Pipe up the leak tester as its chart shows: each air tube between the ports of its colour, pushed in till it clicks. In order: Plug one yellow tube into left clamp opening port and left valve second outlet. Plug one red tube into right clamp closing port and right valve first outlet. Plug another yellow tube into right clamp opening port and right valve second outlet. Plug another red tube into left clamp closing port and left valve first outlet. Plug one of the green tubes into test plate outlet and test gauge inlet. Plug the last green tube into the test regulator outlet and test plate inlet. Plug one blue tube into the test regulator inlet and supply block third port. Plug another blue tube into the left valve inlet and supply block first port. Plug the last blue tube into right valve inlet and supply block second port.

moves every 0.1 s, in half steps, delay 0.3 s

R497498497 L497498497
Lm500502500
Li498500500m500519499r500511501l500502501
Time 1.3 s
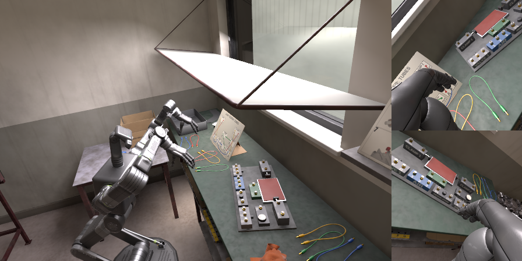C525 R460682532500600500599500485096t515488623i521606624m504606625r487607622l472604602e416649459 L466681627500600500401500515096t515512623i521394624m504394625r487393622l472396602e400681675

R498498500 L498496500i496500500m500544485r500542494l502524507
Li495500500m502554462r502563467l506554496
Lm502539457r503549448l507560468
Li498500500m502516471r502521458l505536455
Ll501510466
Lm500501494
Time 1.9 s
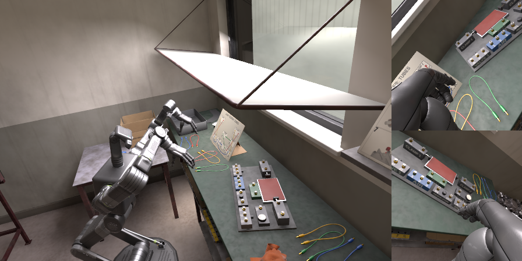C525 R460682532500600500599500485096t515488623i521606624m504606625r487607622l472604602e416649460 L466681628500600500401500515075t515512623i517395624m505448598r489451601l476440605e400681675

Lm500500495r500500498l500498495
Rm500498500 Lr500500498l500499497
Ri498500500m500481499r500489501l500498501 Lr500500498l501500498
Ri496500500m500456485r500458494l502476507 Lr500500498
Ri495500500m502446462r502437467l506446496
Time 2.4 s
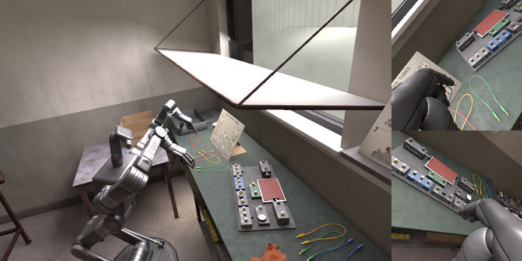C525 R460682532500600500599500485096t515488623i521606624m504606625r487607622l472604602e416649460 L466680627500600500401500515072t515512623i515394624m506456575r490461569l478461561e400681675

Rm502461457r503451448l507440468
Ri498500500m502484471r502479458l505464455 Lr500499499
Rl501490466
Rm500499494
Rm500500495r500500498l500502495
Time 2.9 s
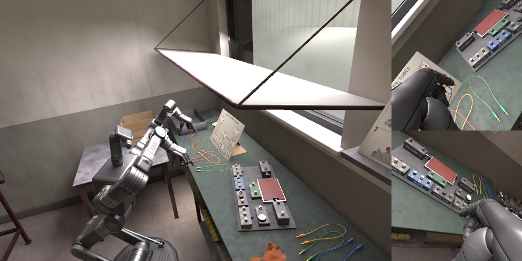C525 R460682532500600500599500485072t515488623i516604624m506545584r490540579l478540585e416649460 L466680627500600500401500515072t515512623i515394624m506456574r490461567l479461560e400681675

Rr500500498l500501497
R496500501504500501500r500500498l501500498
R492504506509500504500r500500498e499500498
R486508513514500510500e497500495
R481512518519500513500e495498495
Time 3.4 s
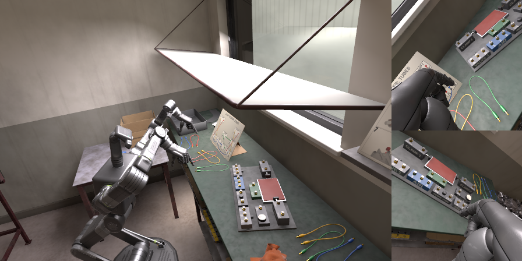C525 R460682532500600500599500485072t515488623i515606624m506544574r490539569l478539560e416649459 L466680627500600500401500515072t515512623i515394624m506456574r490460566l479461560e400681675

R477512525527502517500r500501499e496500491
R471512532533504523500e495502486
R466512539541506527500e495502488
R460508544546510532500e494504484
R457498547550514537500e492504482
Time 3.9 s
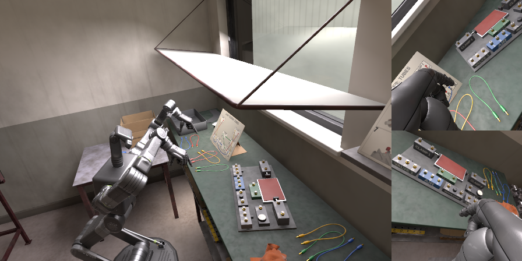C525 R456685537490598516598513485072t515488623i515606624m506544574r490540567l479539560e415649457 L466680627500600500401500515072t515512623i515394624m506456574r490460566l479461560e400681675

R457486549555518543500e491504479
R458476553560522548500e489504479
R462460552565528552500e487504476
R471446548568534558500e488506474
R483428543570538565500e486506474
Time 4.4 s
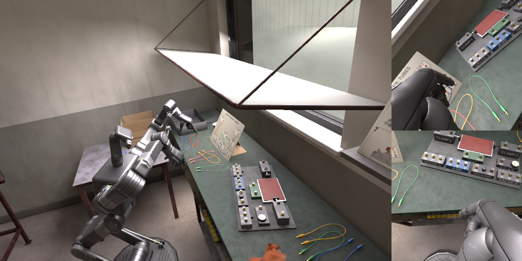C525 R446684551466575556587548488072t515488623i515606624m506544574r490540567l479539560e413650453 L466680627500600500401500515072t515512623i515394624m506456574r490460566l479461560e400681675

R498418532571542569500e486508474
R520408519574550576500e485510471
R541404502575554581500e483510469
R564404483576558585500e483510469
R584414461575560589500e483510471
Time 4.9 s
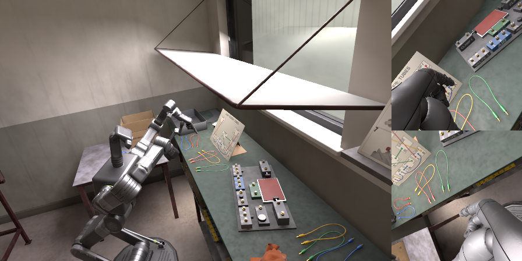C525 R442667564468510594548588507072t515488623i515606624m506544574r490540567l479539560e409652446 L466681628500600500401500515072t515512623i515394624m506456574r490460566l479461560e400682675

R600432440574560593500e483512471
R611452421572562592500e483514471
R616476401571564594500e481512470
R611504386568564591500
R602530375566564591500 L497498497
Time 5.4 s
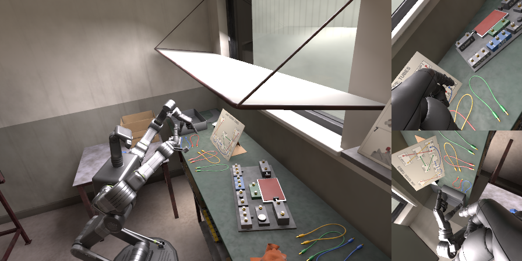C525 R464644556534450580493583555072t515488623i515606624m506544574r490540567l479539560e404654439 L466681627500600500401500515072t515512623i515394624m506456574r490460566l479461560e400682675

R588556370564564590500e482514475
R570576371561562585500e483514477
R551594372557562584500e485514480
R528600379554560580500e481512479
R506606392547558576500
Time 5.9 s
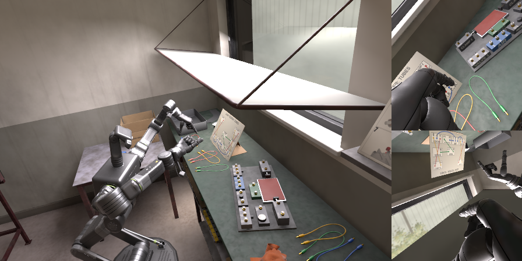C525 R493651524596477516491528596072t515488623i515606624m506544574r490540567l479539560e400657432 L466681627500600500401500515072t515512623i515394624m506456574r490460566l479461560e400681675

R489606402542554570500
R475602418537550565500
R465596427534546560500
R457586440530542555500
R454574451525538550500e487500493
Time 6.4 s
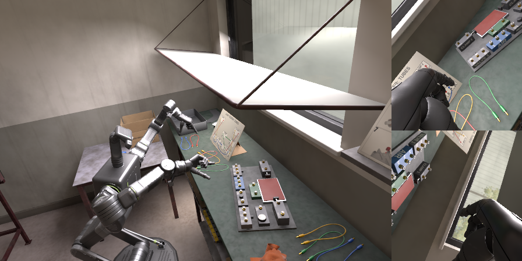C525 R497680495586544472534493594072t515488623i515606624m506544574r490540567l479539560e395660427 L466681627500600500401500515072t515512623i515394624m506456574r490460566l479461560e400682675

R455558464518532542500
R460546471514526534500
R466536479512520528500
R475526485507514520500
R484514492505510512500
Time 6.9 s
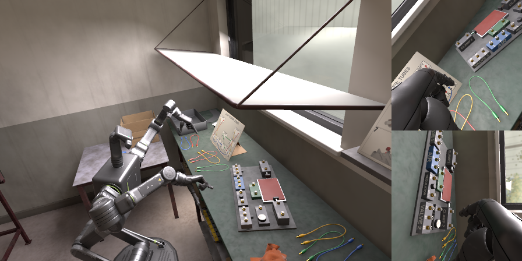C525 R485701482548580464565495576072t515488623i515606624m506544574r490540567l479539560e392662425 L466680627500600500401500515072t515512623i515394624m506456574r490460566l479461560e400682675

R491504496
hold
hold
hold
hold
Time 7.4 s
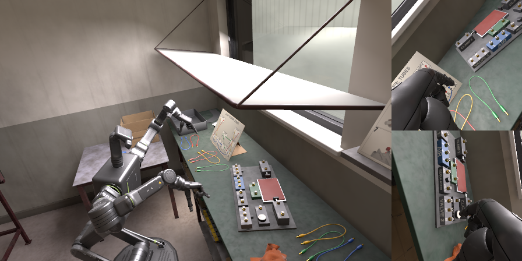C525 R480706480534587465572500569072t515488623i515606624m506544574r490540567l479539560e392662424 L466681627500600500401500515072t515512623i515394624m506456574r490460566l479461560e400682675

hold
R497496497
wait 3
B502500501
B510500503
B522500507
B535500511
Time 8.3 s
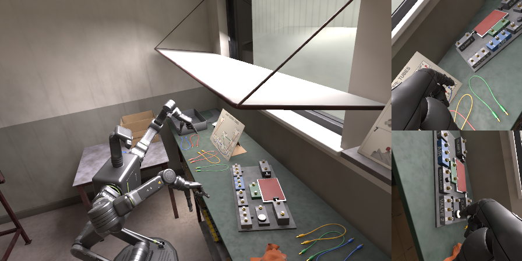C525 R480706480534587465572500569072t515488623i515606624m506544574r490540567l479539560e392662424 L466681627500600500401500515072t515512623i515394624m506456574r490460566l479461560e400682675

B545500514
B554501517
B559501518
B561501519
B559501518
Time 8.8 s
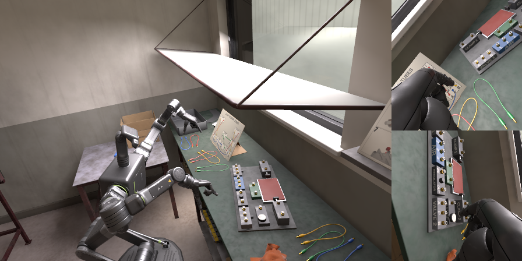C525 R498706482535587466570500571072t515488623i515606624m506544574r490540567l479539560e416662423 L478680629500600500401500511072t515512623i515394624m506456574r490460566l479461560e414682675

B554501517
B546500515
B534500511
B522500507
B510500503
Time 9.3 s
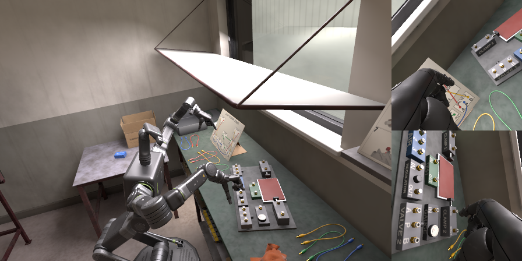C525 R533706488537587468565500576072t515488623i515606624m506544574r490540567l479539560e452662424 L504681634499600500400499505072t515512623i515394624m506456574r490460566l479461560e434682675

R494496500500500500500
hold
hold
hold
R503502497
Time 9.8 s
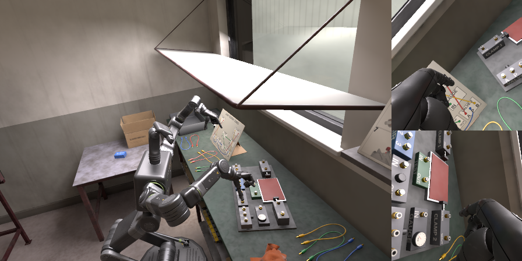C525 R540705490538587469564500577072t515488623i515606624m506544574r490540567l479539560e459662424 L508680635500600500400500503072t515512623i515394624m506456574r490460566l479461560e438682675

hold
hold
hold
E492502
E468507
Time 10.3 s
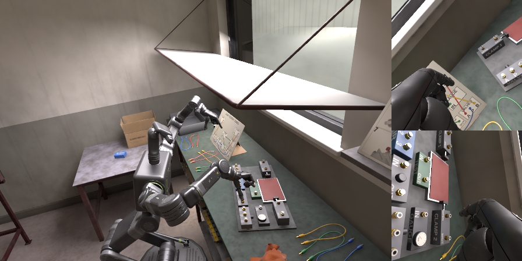C525 R541706490538587469564500577072t515488623i515606624m506544574r490540567l479539560e460662425 L509681635500600500400500503072t515512623i515394624m506456574r490460566l479461560e438682675

E435514
E404521
E388525
E391524
E413519
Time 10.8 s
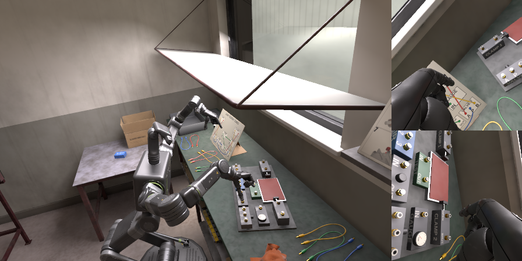C525 R541706490538587469564500577072t515488623i515606624m506544574r490540567l479539560e460662424 L509681635500600500400500503072t515512623i515394624m506456574r490460566l479461560e438682675

E447511
hold
hold
hold
hold
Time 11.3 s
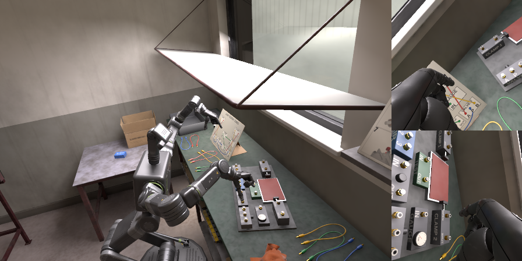C525 R541706490538587469564500577072t515488623i515606624m506544574r490540567l479539560e460662424 L509681635500600500400500503072t515512623i515394624m506456574r490460566l479461560e438682675

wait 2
R508504492502506501500t500504501i500497501
R521510484506514500500t500509502i500491502
R535516476509524502500t500511501i500489501
R543520469511530501500t500512500i500488499
R551522465515538502500t500510495i500489492
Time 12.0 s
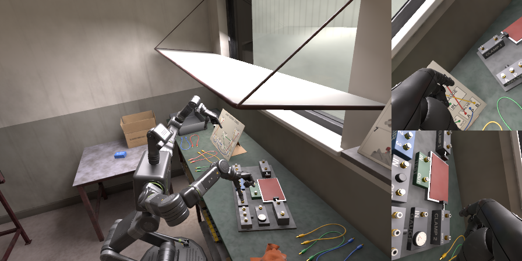C525 R542706489536588469566500575069t515490624i515604624m506544574r490540567l479539560e460663425 L509680635500600500400500503072t515512623i515394624m506456574r490460566l479461560e438682675

R555526460519546501500t500510490i500488485
R557526458523552500500t501511483i501489484e528506519
R555528458524556498500t501509487i501490491e526504520
R552524461524556496500t500511492i501490497
R549524460524554496500t500511497i500495499
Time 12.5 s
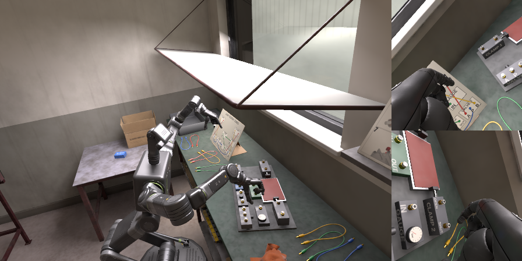C525 R552712482526592470583494555041t515508620i515583617m506544574r490540567l479539560e465665427 L509681635500600500400500503072t515512623i515394624m506456574r490460566l479461560e438682675

R549522460526554495500t500505499i500495500
R545524461526554495500i500496500
R543524461525554493500e526512520
R541524462525556491500t500501500i500498500
R539522462525554491500t501504500
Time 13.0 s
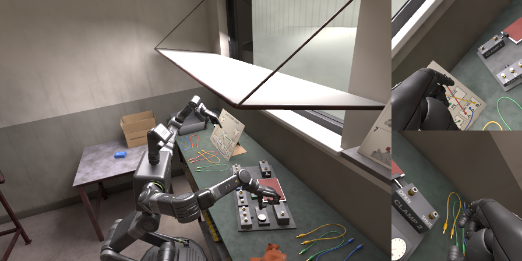C525 R567719472515597482599485503018t516523606i517570608m506544574r490540567l479539560e473668432 L509681635500600500400500503072t515512623i515394624m506456574r490460566l479461560e438682675

R537524461525554491500t501504499i501495498m500500499r500500499l500500499
R536524459525554491500t500501500i500500499m501500500l500501500
R535524461525554491500t500501500i500501500m500500501e530522525
R535526468525554491500m500500501e532520533
R537530475525556491500e536522542
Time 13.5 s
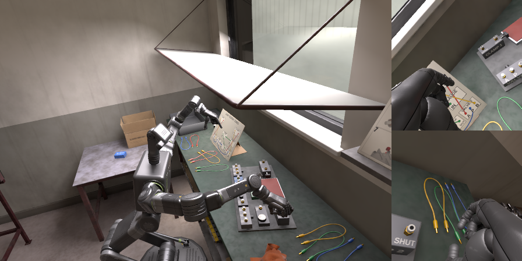C525 R577726463516599496588484455013t517526606i518565607m506544574r490540566l479539559e480673437 L509681635500600500400500503072t515512623i515394624m506456574r490460566l479461560e438682675

R537536492524556489500l500499500
R536536505522554490500
R533538514518550491500
R526538518514544492500
R517540518511536493500
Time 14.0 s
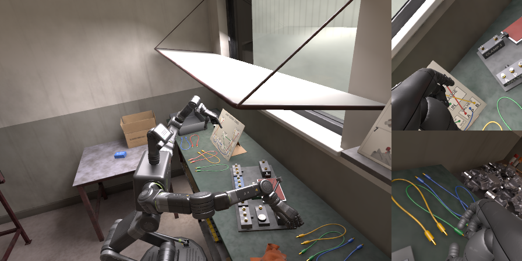C525 R586733458523597507560491420013t517527606i517567607m506544575r490540566l479539560e487678444 L509681635500600500400500503072t515512623i515394624m506456574r490460566l479461560e438682675

R511540511507530494500
R505536505503518497500
R502530501
R499516498
hold
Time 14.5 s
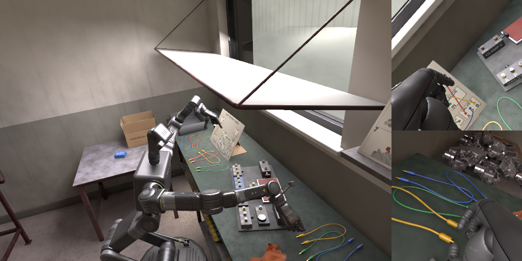C525 R593744462533594508525499403013t517527606i517567607m506544575r490540566l479539560e496688459 L509681635500600500400500503072t515512623i515394624m506456574r490460566l479461560e438682675

R498498499
hold
hold
R505502495503494495500
R512508491504486493500
R517516485505480488500e491506475
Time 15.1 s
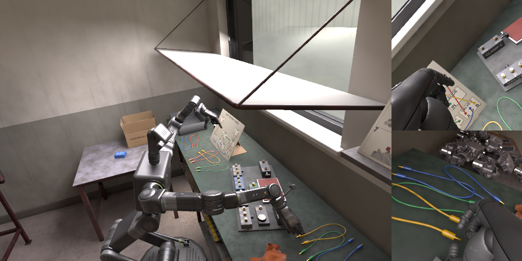C525 R594747462533594508524499403013t517527606i517567607m506544575r490540566l479539560e496690460 L509681635500600500400500503072t515512623i515394624m506456574r490460566l479461560e438682675

R515522486505478486500
R511526489503482489500
R508530492502488493500
R507526496
R503522495
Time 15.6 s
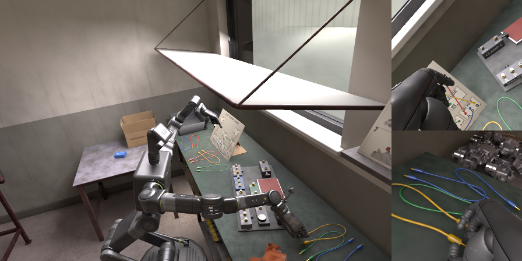C525 R597752460539591516538500408013t517527606i517567607m506544575r490540566l479539560e494692454 L509680635500600500400500503072t515512623i515394624m506456574r490460566l479461560e438681675

R499514498
R498516499t500503500i500498501
R498518499t500505500i500496501
R498520499502500501500
R497520497i500497501
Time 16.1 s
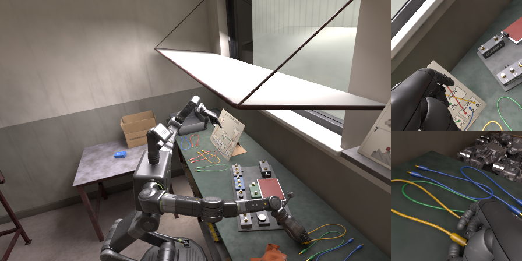C525 R599756459541590517541499409012t517528606i518566607m506544575r490540566l479539560e494695454 L509680635500600500400500503072t515512623i515394624m506456574r490460566l479461560e438681675

Rt500502500i500496501
Rt500502500i500495500
R496512495t500503500i500495500
R497510497t500502499i501497498m500501501
Rt501511495i502490494m500500498r500501498l501501498
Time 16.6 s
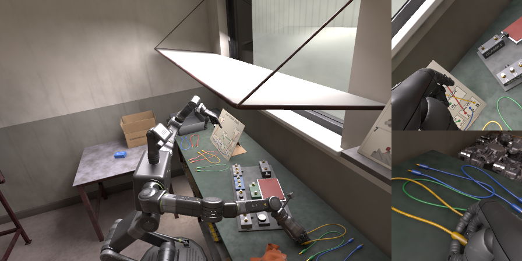C525 R599757460540590517541499409003t518533606i518559608m506543573r490540566l479539560e495696454 L509681635500600500400500503072t515512623i515394624m506456574r490460566l479461560e438681675

R498512499t502519489i504483488m500500497r500500497
Rt502520488i504482488m500500497r500500497l501500497
R498502499t502521488i504482488m500500497r500500497l500500497
R498492499t501520489m500500497r500500497
R498482499i504481488m500500497r500500497l500500498
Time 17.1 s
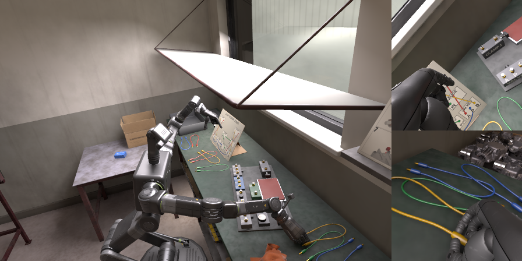C525 R599758459540590517541500409001t519535604i519556606m506544570r490540563l479539557e495696454 L509681635500600500400500503072t515512623i515394624m506456574r490460566l479461560e438681675

R498470499m500500497r500500497l501501498
R496462499t502515492i503484490m500500497l501501498
R496462499t502511495i502488493m500500497r500501497l500501498
R498474499t502508497i502491495m500500497l500500498
R499488498m500501498l500501498
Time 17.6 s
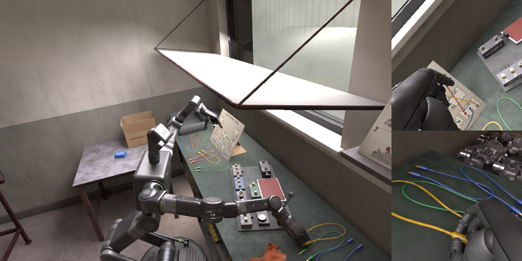C525 R599753459540590518541500409000t517536605i519557608m507544566r490540559l479540553e494694453 L509680635500600500400500503072t515512623i515394624m506456574r490460566l479461560e438682675

Ri498491494r499501499
hold
hold
Rt503509496r500502499
R497494497 Lt500497501i500503501
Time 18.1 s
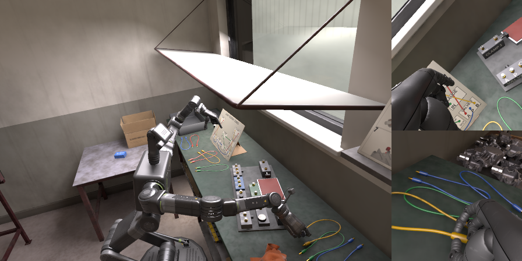C525 R599750459540590518541500409001t516535606i519557608m507545563r490541556l478542551e494692453 L509681635500600500400500503072t515512623i515394624m506456574r490460566l479461560e438681675

R499480498500498500500 Lt500491502i500508502
R502464499500494500500e498480501 Lt500489501i500511501
R504444499500488500500 Lt500488500i500513499
R506428500498482501500 Lt500491497i500511493
R508414500498474501500 Lt500491492i500512486
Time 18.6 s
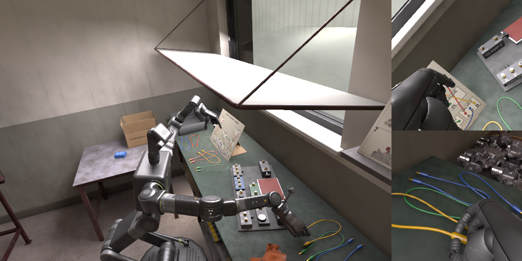C525 R599747460540590518542500409001t517535606i519557608m507545563r490543555l478542551e493690453 L509681635500600500400500503059t515504625i515403626m506456574r490460566l479461560e438682675

R509404502496466501500 Lt501488484i501511484
R509398502493462498500 Lt500490486i501510490
R507398502493460496500e490468494 Lt500490490i501510496
R505400503490458492500e490466494 Lt501489496i501506499
R505402505487458491500 Lt501494499i501505500
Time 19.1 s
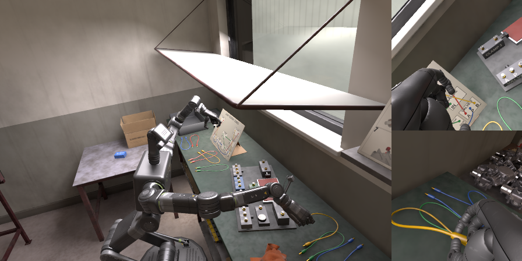C525 R601726460534591524562497422001t517535606i519557608m507545563r490543555l478542551e491683450 L509680635500600500400500503030t516485610i516424608m506456574r490460566l479461560e438682675

R504402507484458488500 Li500504500
R504404507482460486500 Li500503500
R502404508477458484500
R501404510474458480500 Lt500496499
R499404511469458477500t502511495i502489493 Lt500496498i501505498m500500499r500500499l500500499
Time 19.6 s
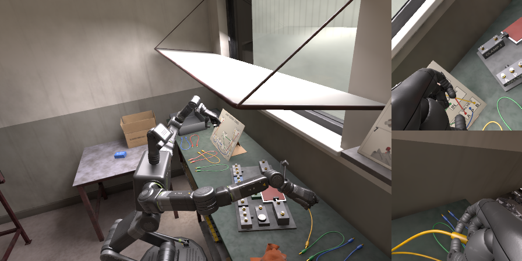C525 R603702462533591525585484449001t517535606i519557608m507545563r490543555l478542551e489676450 L509681635500600500400500503017t517477607i517433608m506456574r490460566l479461560e438682675

R497404511466462474500t503513493i503487491 Lt500498500i500501500m501500500l500499500
R495406514463464473500t503515492i503485490e490472501 Lt500497499i500503499m500500499l500500499
R494410514462466473500t503517491i504483489 Lt500500501i499498501m500500501l500500501
R494412514458468474500t503519489i504482487
R492416515457470472500t503520489i504481486
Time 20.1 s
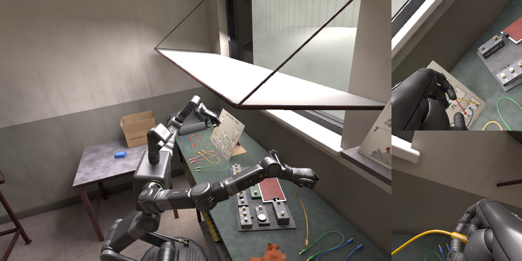C525 R604679465543589513590458488001t518535605i518556608m507545563r490543555l478542551e487671450 L509681635500600500400500503012t517473606i518435607m507456574r490460566l479461559e438682675

R492420517455472473500t504521488i505480485 Li500499500
R490424517455474473500
R489424520455476471500
R486428518455478471500
R484426519453482471500
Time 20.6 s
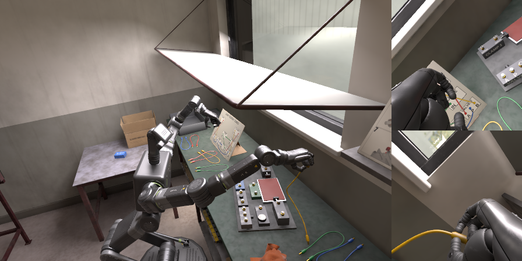C525 R603660468559580496578443525000t518535606i519557608m507545563r490543555l478542551e485667450 L509681635500600500400500503013t517473607i517433608m506457574r490460566l479461560e438682675

R483428521451482472500e488480503
R482430524450482470500e490480501
R480432524452484470500t503519490i504481487
R478434525453486471500t503521488i505479485
R474434528452486470500
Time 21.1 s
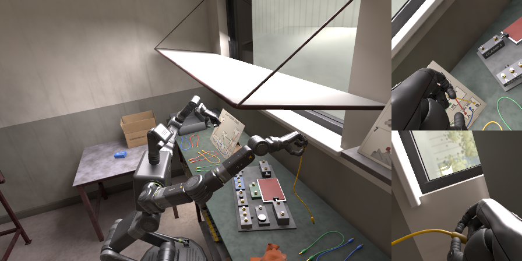C525 R601641473579558479557445561000t518535606i518557608m507545563r490543555l478542551e484663451 L509681635500600500400500503013t517473607i517433608m506457574r490460566l479461560e438682675

R470436533452486470500i505479484
R466438536452488470500
R460440542452488470500t504519489i505481486
R455446548452490468500t503516492i504483489e484486488 L498498494
R446452554454490467500t503518490i504482487e478484481 L503502482
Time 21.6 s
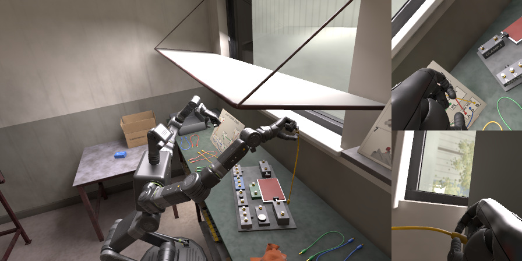C525 R595623481594521472534466588000t517535606i518556608m507545563r490543555l478542551e481659450 L509681635500600500400500503013t517473607i517433608m506457574r490460566l479461560e438682675

R436460563454490469500t503517491 L511508466502500499500
R426472570464492475500t502512494i503486491m500501499r500501499l500501499 L518514445506502498500
R421488574477494484500t502509496i502489493 L524520427516506498500
R414496581490496492500 L530524407530512496500
R413500584t502511495i503488492m500499500r500500501l500500501 L534528395540518493500
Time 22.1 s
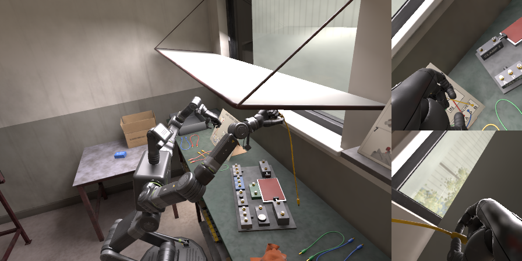C525 R582610496597486478521496598001t518535606i519556608m507545562r490543555l478542551e475655445 L511682630500600501400500503013t517473607i517433608m506457574r490460566l479461560e441679674

R411502591500500500500t501510496i502489493m500499501e485474512 L533530392545524492500e570432446
R409502600 L531530394549528491500e571432435
R410502603 L526528399549532491500e568440432
R417502606t502510496 L522528405545534490500e565452428
R436502615 L518528408543538490500e560460430
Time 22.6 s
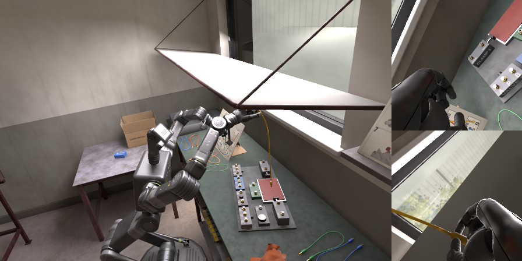C525 R560611519596482481520500598001t518535606i518556608m507545562r490544556l478543551e470649446 L520689606508594534402501520013t517473607i517433608m506457574r490460566l479461560e457665662

R463500608 L517526412541540489500e554468431
R499490571 L513528411538544488500e550476432
R523482516 L509530412534544487500e544482434
R513476472t502511495i503488492 L505528405531548485500
R489478451t502510496i503489493 L501528398527550486500
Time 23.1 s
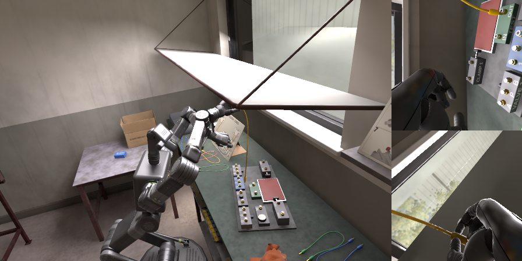C525 R548611544596482480520500598001t518535606i519556608m507545563r490544556l478543551e472642461 L526696585531574560414496550013t517473607i517433608m506457574r490460566l479461560e471655644

R474480451 L493530392522552483500
R478488467 L491532384516552483500e540502435
R488494485t502511495i494490493 L492534380508550483500e541508431
L499534382500544485500e542516433
Rt504511494i495490492 L518532398494536487500e539526446
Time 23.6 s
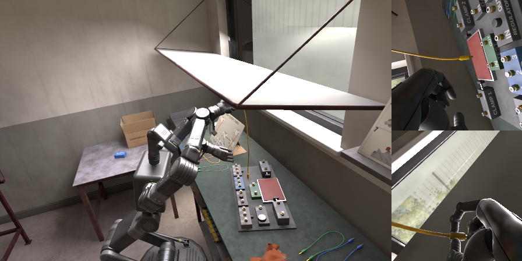C525 R548607536596482480520500598000t517534607i527554608m507545563r490544556l478543551e470643455 L528703559565554554441491580013t517473607i517433608m506457574r490460566l479461560e482653628

L539526423492526488500
R498498501 L555516458492518492500
Ri502490494 L559508488492510494500
L550500507
L536498511
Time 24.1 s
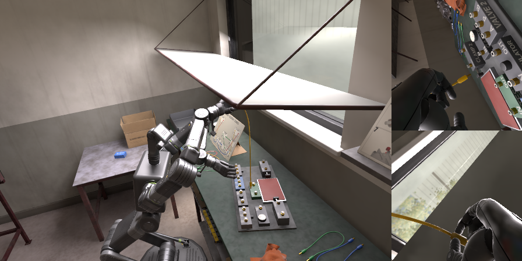C525 R548607535596482480520500598001t518534607i519556608m507545563r490544556l478543551e470643455 L533710536582547533464497593013t517473607i517433608m506457574r490460566l479461560e490657617

L517496508
hold
hold
hold
hold
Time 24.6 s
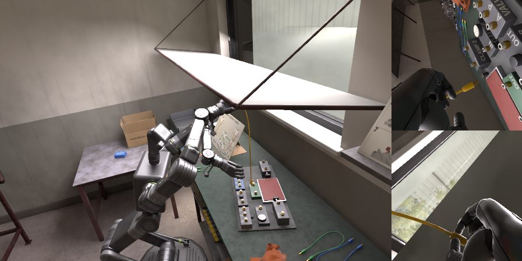C525 R548607535596482481520500598001t519534606i519556608m507545563r490544556l478543551e469643455 L542711536583547529467500594013t517473607i517433608m506457574r490460566l479461560e492662620

hold
hold
R497498503 L496496501
hold
hold
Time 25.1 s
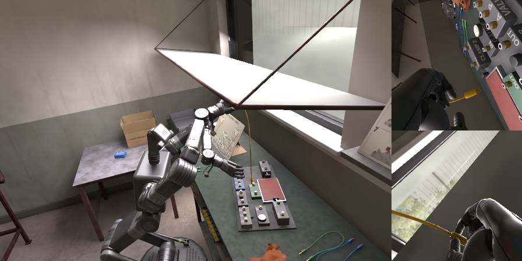C525 R548607535596482480520500598001t519534606i519556608m507545563r490544556l478543551e470643455 L542711536583547529467500594013t517473607i517433608m506457574r490460566l479461560e492662620

hold
hold
hold
hold
hold
